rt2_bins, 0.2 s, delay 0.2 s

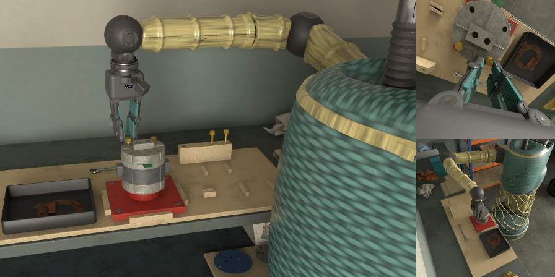R 702 2 182, 1 1 -100, 31 95 1, 19. Base. Camera -247 658 642, 66 -65 -38, -69 -72 3

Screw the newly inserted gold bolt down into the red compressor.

0 126 133 128 127 127 207 211 128 128 128
